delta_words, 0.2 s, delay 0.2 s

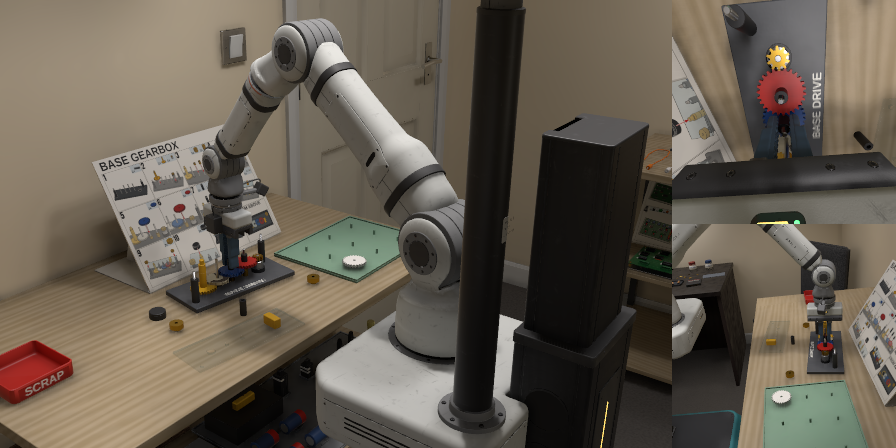R -228 691 1505, 1 100 0, 69 -1 -72, 13. Base. Camera 1511, 0 37 93, 100 0 0

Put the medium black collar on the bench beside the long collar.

R up 44 close 13 B500500500
